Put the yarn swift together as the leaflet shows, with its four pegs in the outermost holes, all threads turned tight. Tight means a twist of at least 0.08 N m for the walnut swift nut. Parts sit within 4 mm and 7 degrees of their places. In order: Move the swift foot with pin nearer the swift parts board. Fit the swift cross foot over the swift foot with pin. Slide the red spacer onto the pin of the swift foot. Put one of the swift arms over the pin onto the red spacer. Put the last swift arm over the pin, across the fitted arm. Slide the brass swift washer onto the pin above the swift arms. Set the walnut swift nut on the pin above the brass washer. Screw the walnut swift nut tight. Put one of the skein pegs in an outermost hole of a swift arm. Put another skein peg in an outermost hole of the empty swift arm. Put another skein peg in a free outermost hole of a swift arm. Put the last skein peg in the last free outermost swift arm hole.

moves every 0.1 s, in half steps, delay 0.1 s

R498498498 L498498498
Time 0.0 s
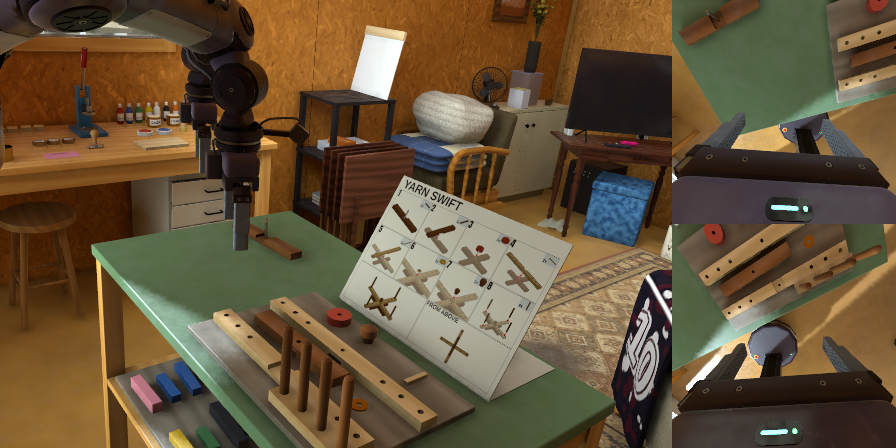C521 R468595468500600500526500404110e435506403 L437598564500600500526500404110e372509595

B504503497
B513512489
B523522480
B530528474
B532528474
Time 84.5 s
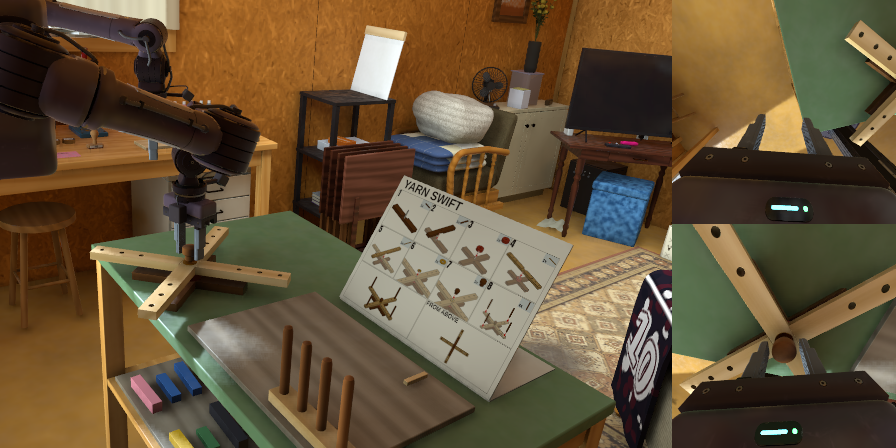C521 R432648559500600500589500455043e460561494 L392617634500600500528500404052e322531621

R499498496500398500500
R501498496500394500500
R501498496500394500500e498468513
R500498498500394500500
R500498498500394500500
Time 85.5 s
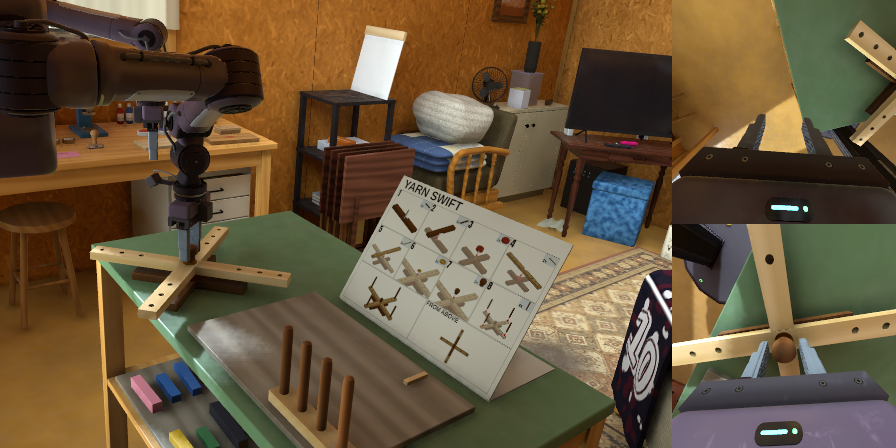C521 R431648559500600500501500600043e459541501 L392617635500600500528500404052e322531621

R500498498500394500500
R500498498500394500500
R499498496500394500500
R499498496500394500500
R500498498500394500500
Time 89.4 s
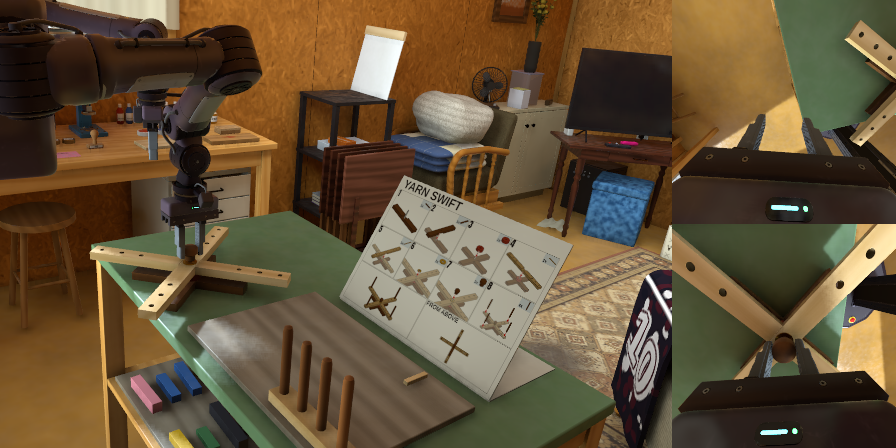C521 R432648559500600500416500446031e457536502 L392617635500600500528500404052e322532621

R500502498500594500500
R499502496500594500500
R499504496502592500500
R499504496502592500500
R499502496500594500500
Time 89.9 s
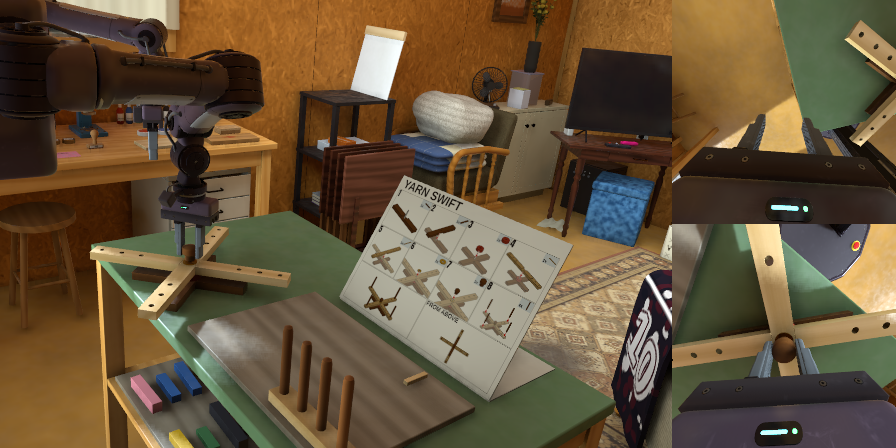C521 R432648559500600500405500531031e460545499 L392617635500600500528500404052e322532621

R499502496500594500500
R499502496500594500500
R499504496500594500500
R499504496500594500500
R499502496500594500500
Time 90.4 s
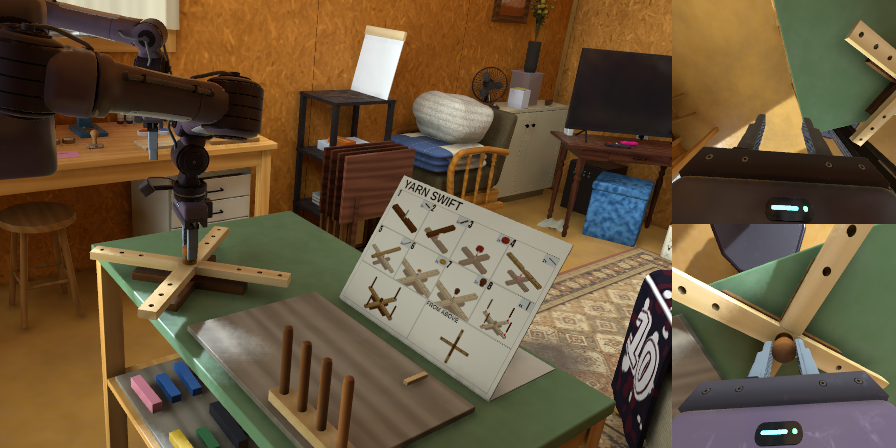C521 R431648559500600500474500597031e461555495 L392617635500600500528500404052e322532621

R499502496500592500500
R499504496500592500500
R499504496500594500500
R499502496500594500500
R499502496500594500500
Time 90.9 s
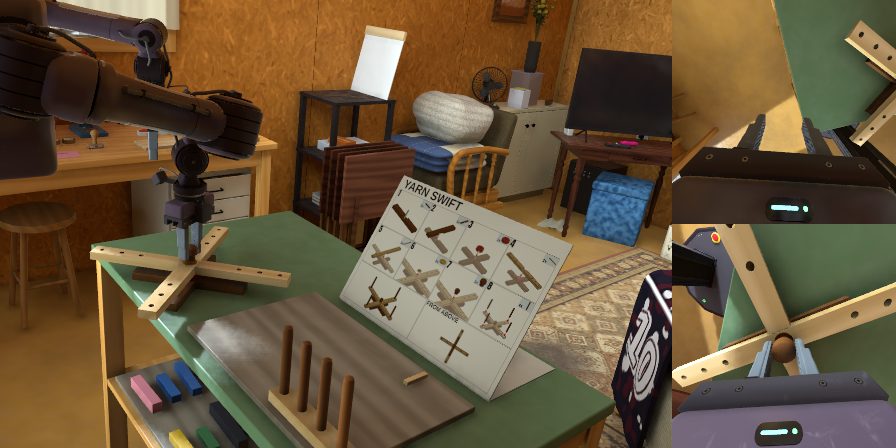C521 R432648559500600500559500581031e460562493 L392617635500600500528500404052e322532621

R499504496500594500500
R499504496502594500500
R499504496502592500500
R499502496500594500500
R499502496500594500500
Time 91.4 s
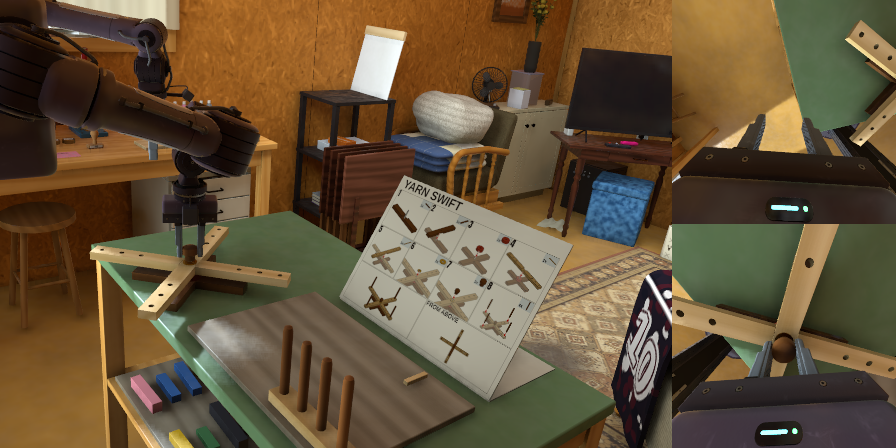C521 R432648559500600500599500514031e459567492 L392617634500600500528500404052e322532621

R499504496500594500500
R499504496500594500500
R499502496500572500500
R497502496500534500500
hold
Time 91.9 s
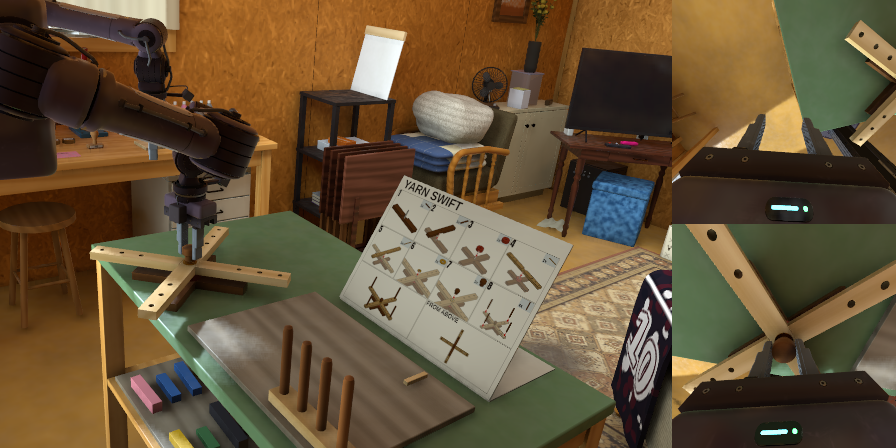C521 R432648559500600500580500440031e458568492 L392617635500600500528500404052e322532621

hold
R499498496
hold
hold
hold
R500498498500500500512
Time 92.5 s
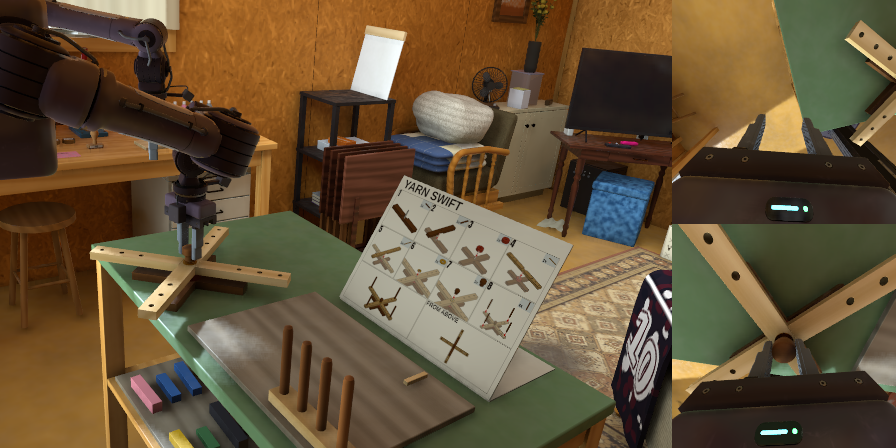C521 R432648559499600500580500440031e459567492 L392617635500600500528500404052e322532621

hold
hold
hold
hold
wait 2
R499500496500488500500
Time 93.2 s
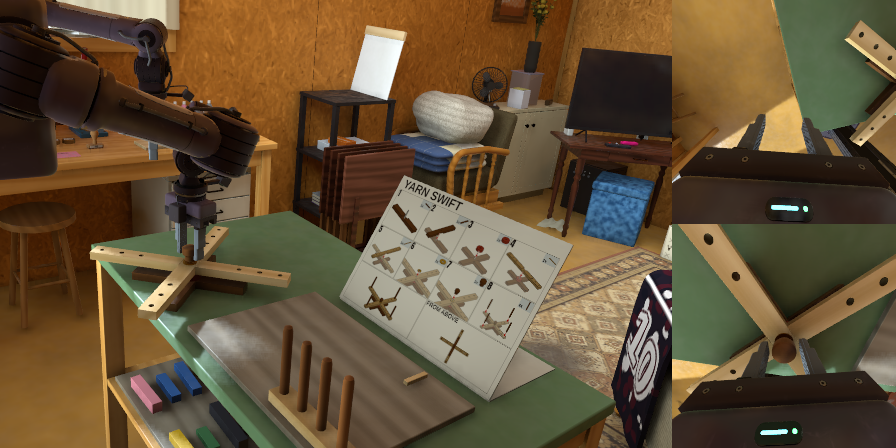C521 R432648559499600500580500440043e459567492 L392617635500600500528500404052e322532621

R497500494500470498500e505476507
R497498496502440498500e511440518
R500498498500410500500e510426523
R501498496498396500500
R501498496500394500500
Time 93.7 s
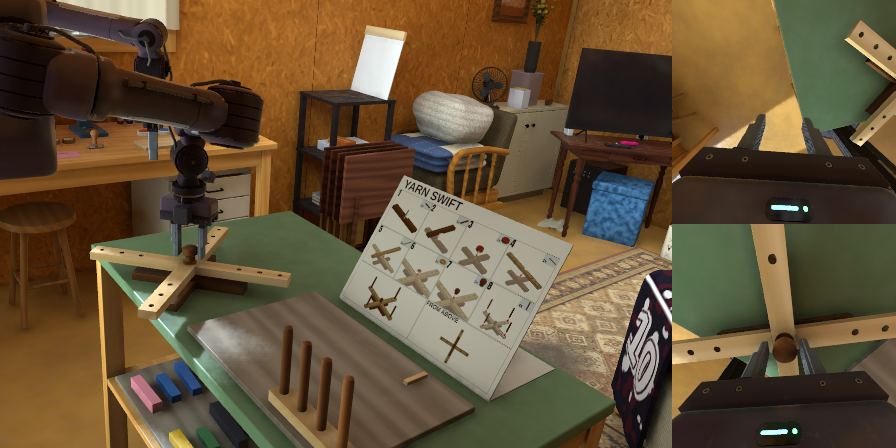C521 R432648559500600500600500501043e461555496 L392617635500600500528500404052e322532621

R499498496500394502500e498468513
R499498496500394500500
R500498498500394500500
R500498498500394500500
R500498498500394500500e492466514
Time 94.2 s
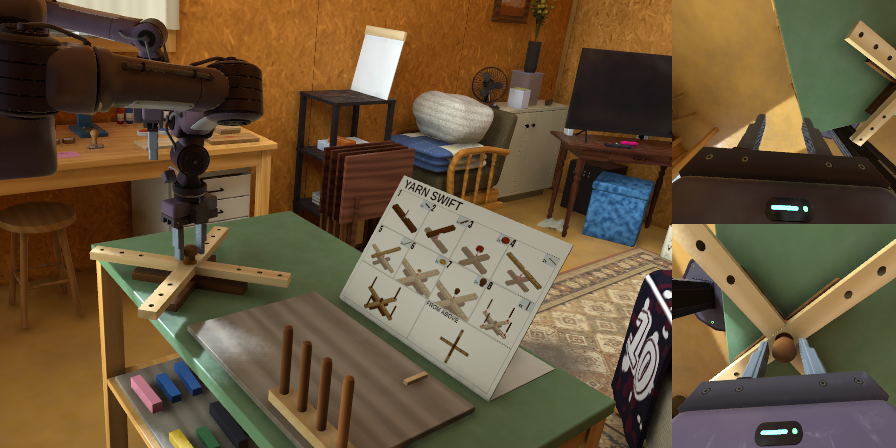C521 R432648559500600500559500581043e460548498 L392617635500600500528500404052e322532621

R499498496500394500500
R499498496500394500500
R500498498500394500500e485464519
R500498498500394500500
R499498496500394500500
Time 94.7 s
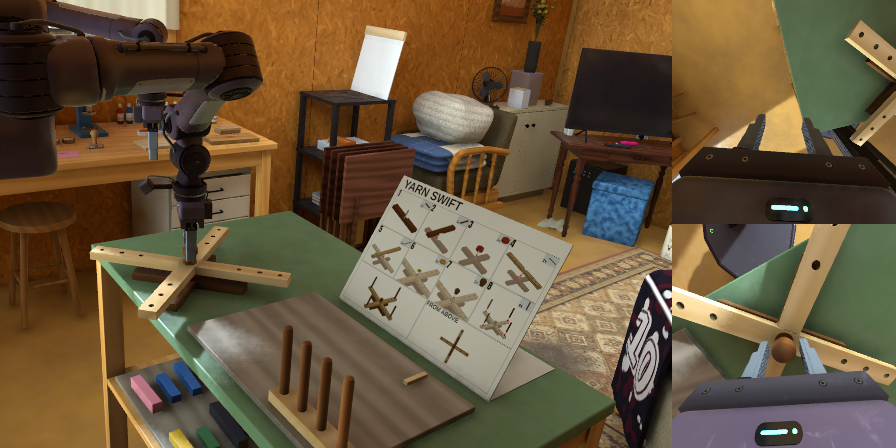C521 R432648559500600500451500587043e457536503 L392617635500600500528500404052e322532621

R499498496500394500500
R500498498500394500500
R500498498500394500500
R499498496500392500500e491490508
R499498496500392500500e500500500
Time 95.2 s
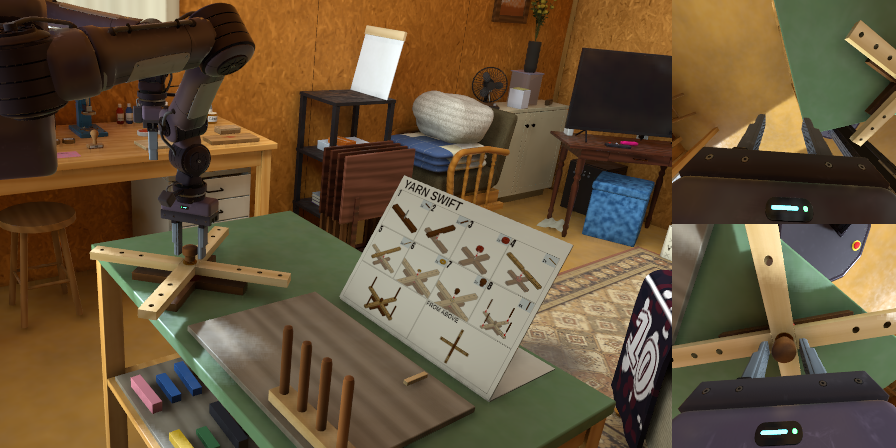C521 R432648559500600500400500502043e453529506 L392617635500600500528500404052e322531621

R499500496500394500500e498504502
R500500498500394500500e498502502
R500500498500394500500e498504502
R500498498500394500500e502508500
R499498496500394500500e502508500
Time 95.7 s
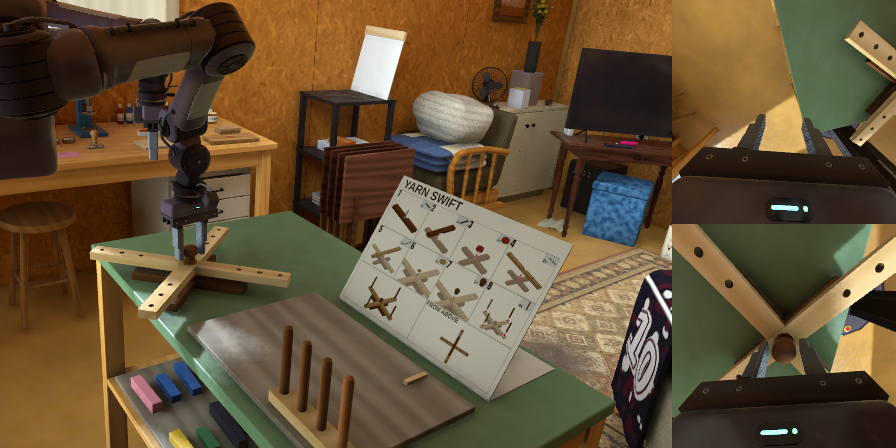C521 R431648559500600500447500415043e454529506 L392617635500600500528500404052e322532621

R499498496500394500500e496496503
R500498498500396500500
R500498498500430500500
R498498498500474500500
hold
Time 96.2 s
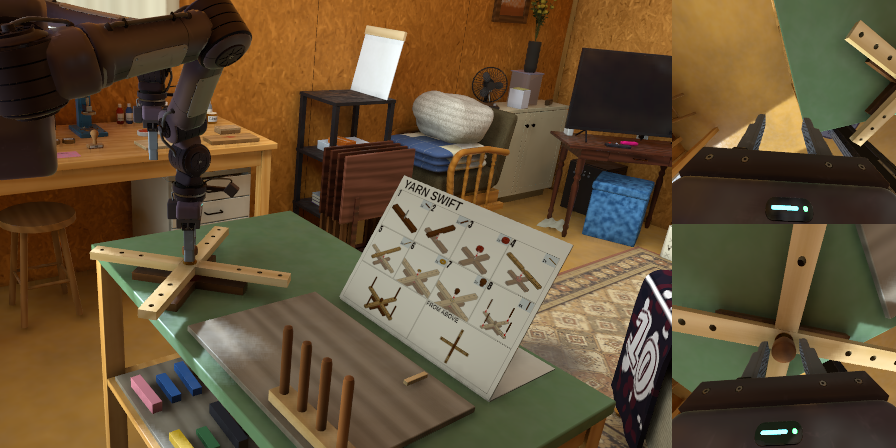C521 R431648559500600500516500401043e452526507 L392617635500600500528500404052e322532621

R502498498500500500460
R501498496500500500460
R499500496500502500460
hold
R498498498500500500463
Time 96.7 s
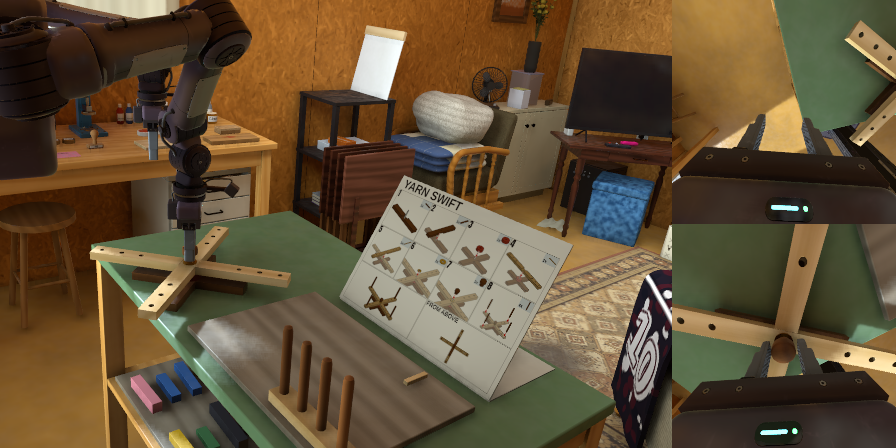C521 R432648559500600500516500401032e451526507 L392617635500600500528500404052e322532621

hold
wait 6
R499498496500502500500
R499500496500532500500
R499500496502570500500
R499500496502588500500
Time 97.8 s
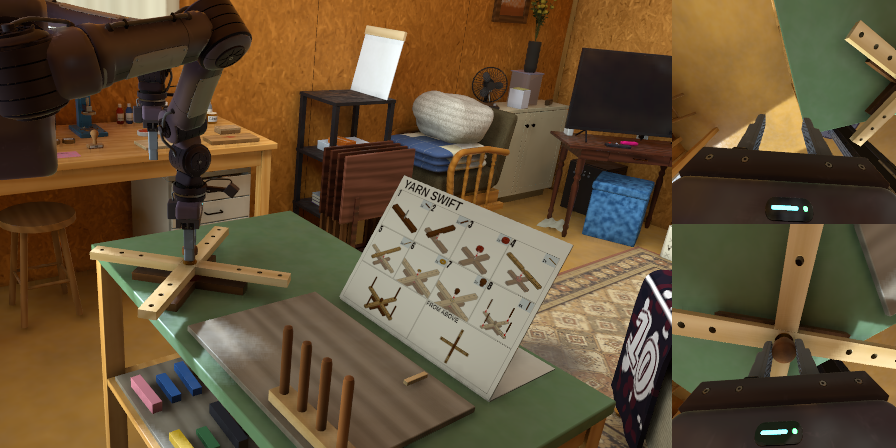C521 R432648559500600500498500400031e453529506 L392617635500600500528500404052e322532621

R500502498500592500500
R500502498500592500500
R499504496502592500500
R499502496502592500500
R500502498502592500500
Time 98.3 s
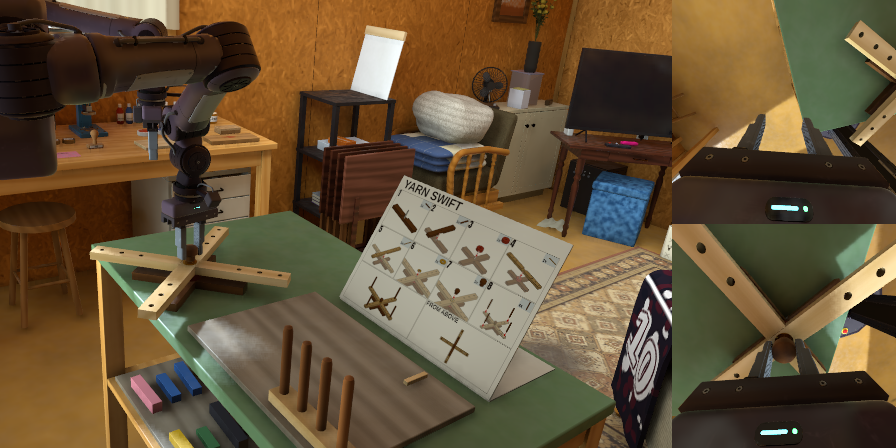C521 R432648559500600500421500439031e458538502 L392617635500600500528500404052e322532621

R500502498502592500500
R499504496502592500500
R500502498502592500500
R499502496500592500500
R499502496500592500500
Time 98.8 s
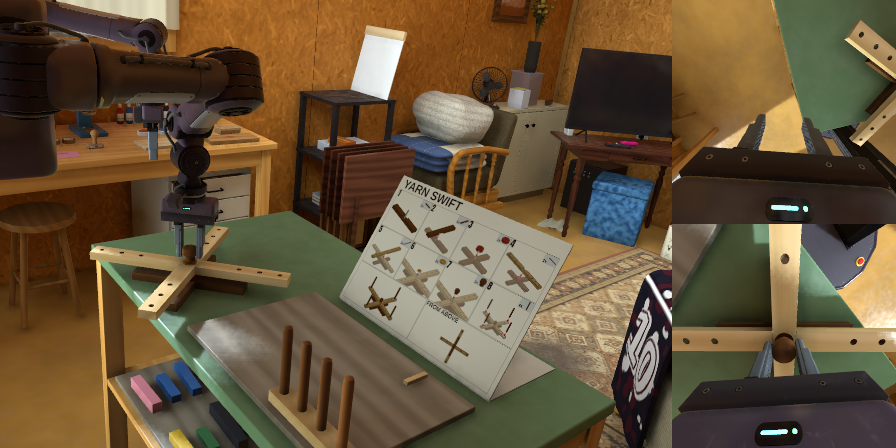C521 R432648559500600500401500514031e460545499 L392617635500600500528500404052e322532621

R499502496500592500500
R499504496500592500500
R499504496500592500500
R499502496500592500500
R499502496500594500500
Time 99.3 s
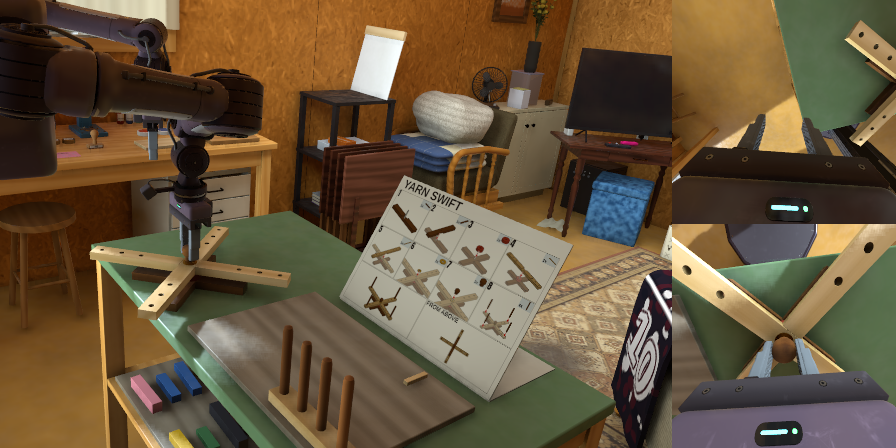C521 R431648559500600500449500586031e461553496 L392617635500600500528500404052e322532621

R499504496500592500500
R499504496500592500500
R499502496500592500500
R499502496500592500500
R499504496500592500500
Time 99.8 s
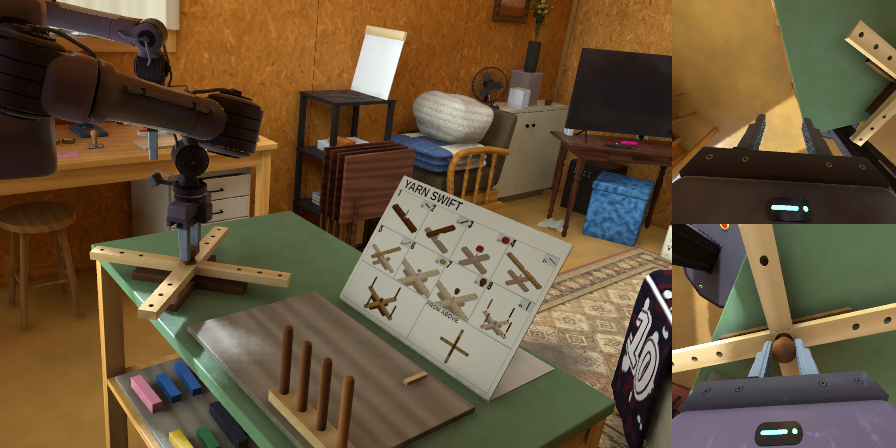C521 R432648559500600500536500593031e460561494 L392617635500600500528500404052e322532621

R499504496500592500500
R499502496500592500500
R499502496500592500500
R499502496500592500500
R499504496500592500500
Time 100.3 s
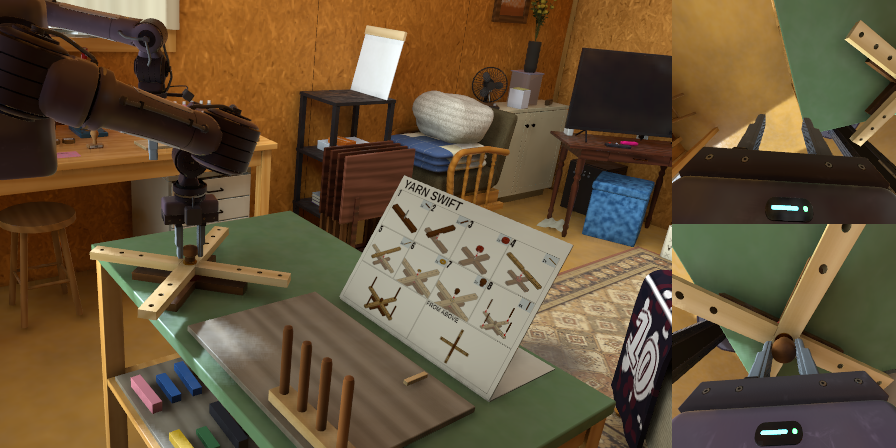C521 R432648559500600500595500530031e459567492 L392617635500600500528500404052e322532621

R499504496500592500500
R499502496500592500500
R499502496500586500500
R499502496500552500500
hold
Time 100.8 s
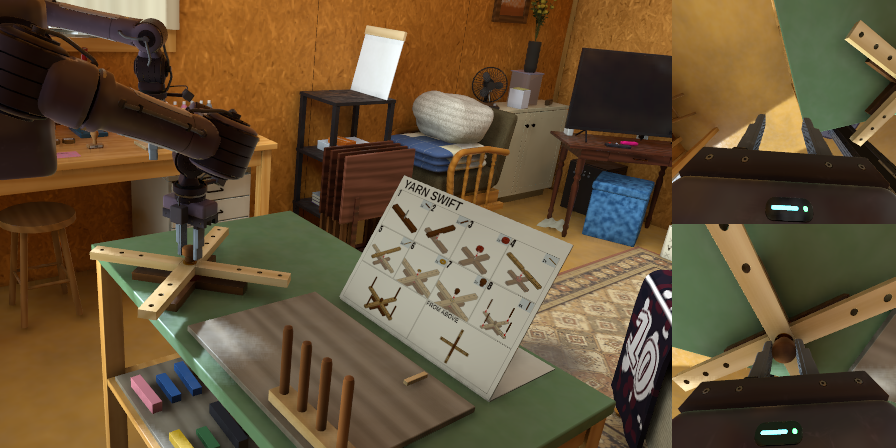C521 R432648559500600500582500443031e458568492 L392617635500600500528500404052e322532621

hold
hold
R497502496500500498512e501488506
Re501490506
R497502496500498500500
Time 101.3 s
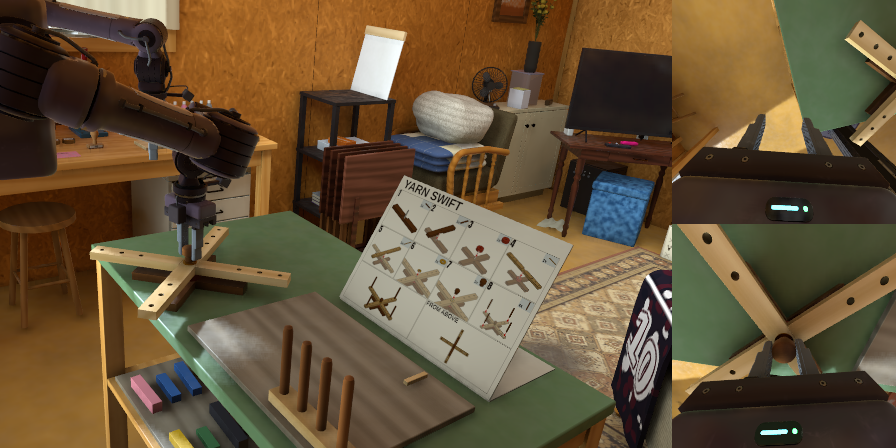C521 R432648559500600500580500440031e459567492 L392617635500600500528500404052e322532621

hold
hold
hold
R499498496500492500500
R500496498500476500500e503478508
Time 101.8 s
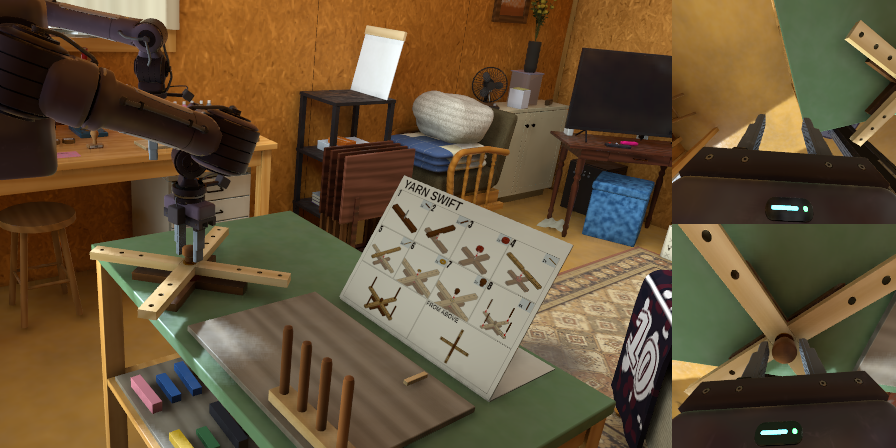C521 R431649559500600500581500441043e459567492 L392617635500600500528500404052e322532621

R500494498502450500500e509448517
R500496498500420500500e510436519
R501498496500400500500
R501498496500394500500e499464516
R499498496500394500500
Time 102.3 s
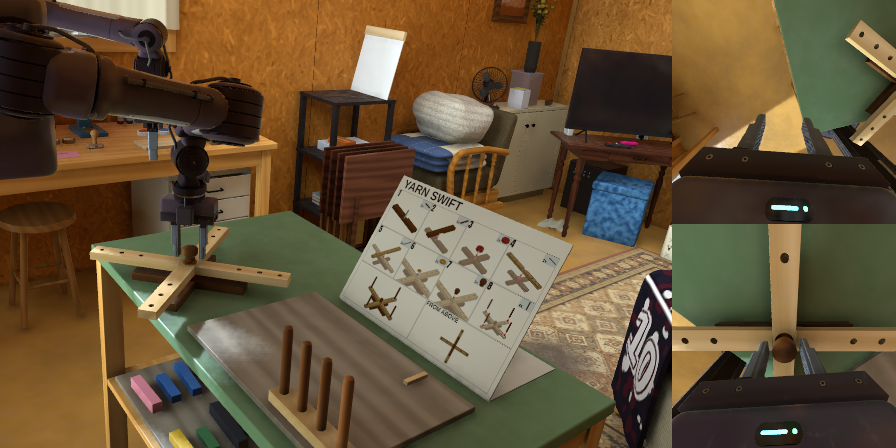C521 R431648559500600500600500505043e461556495 L392617635500600500528500404052e322532621

R500498498500394500500
R500500498500394500500
R499498496500392500500e493468518
R500498498500392500500
R500498498500394500500
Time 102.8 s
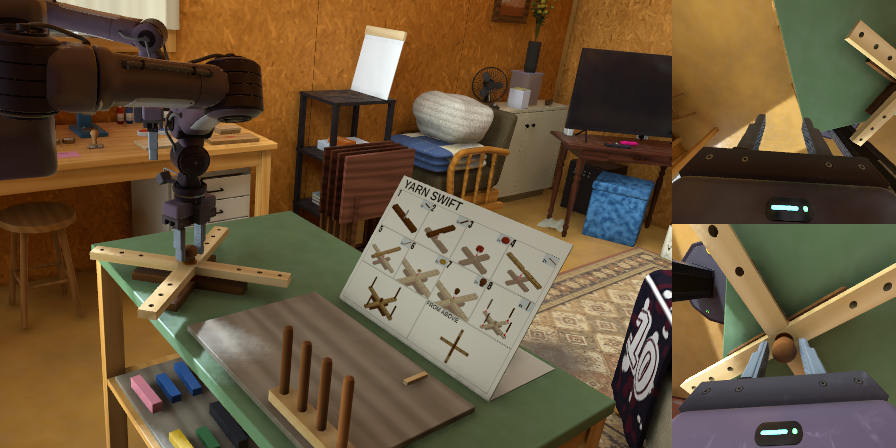C521 R432648559500600500537500593043e460545499 L392617635500600500528500404052e322532621

R499498496500394500500
R499498496500394500500e489466516
R500498498500394500500
R500498498500394500500e485462517
R497500496500394500500
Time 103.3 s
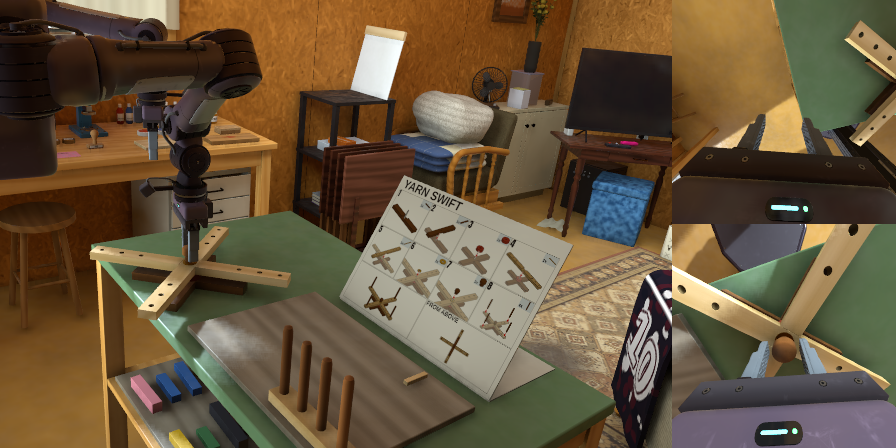C521 R432648559500600500448500585043e458537502 L392617635500600500528500404052e322532621

R500498498500394500500
R500498498500394500500
R500498498500394500500e489484508
R499498496500394500500e500502500
R499498496500394500500e502508500
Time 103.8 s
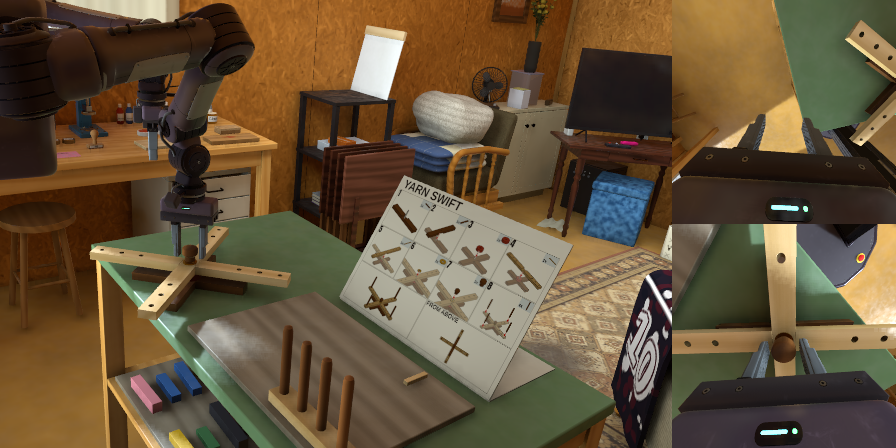C521 R431648559500600500401500489043e453529506 L392617635500600500528500404052e322532621

R501500496500394500500e498502502
R500500498500392500500e498502502
R498498498500392500500e502508500
R500498498500394500500e498504502
R501498496500394500500e495498505
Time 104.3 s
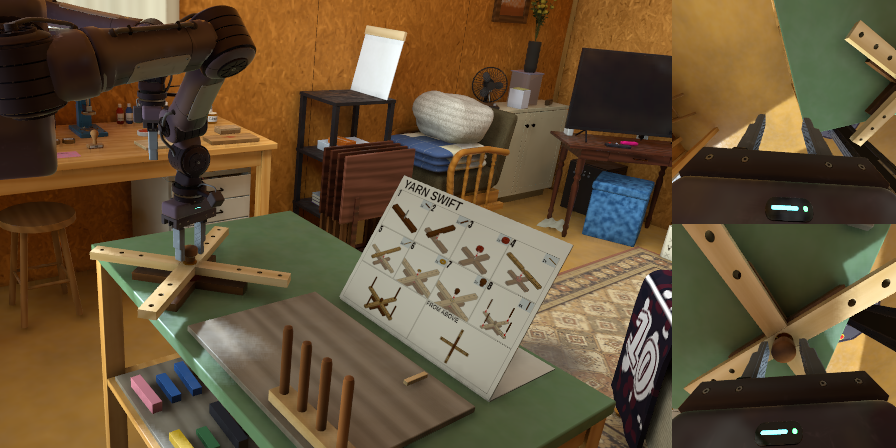C521 R431648559500600500459500409043e454530506 L392617635500600500528500404052e322532621

R499498496500394500500
R499498496500418500500
R500498498500462500500
R500500498500492500500
hold
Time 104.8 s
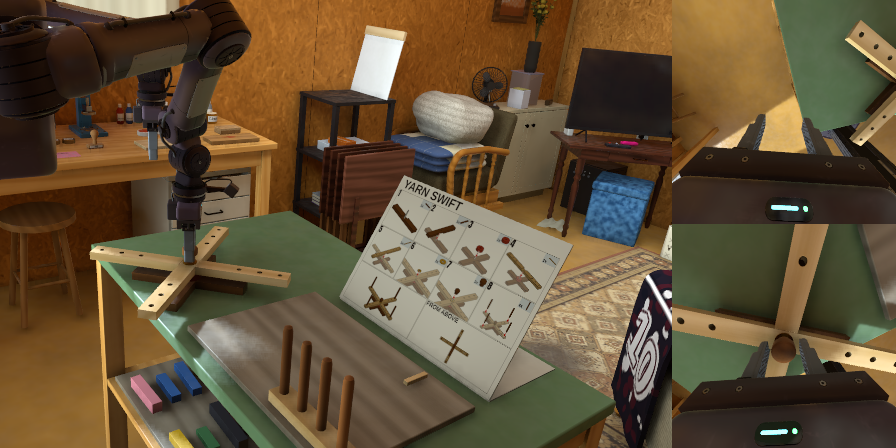C521 R431648559500600500516500401043e451526507 L392617635500600500528500404052e322531621

R499498496500500500460
R499498496500500500460
R500498498500500500460
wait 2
R499498496500500500468
hold
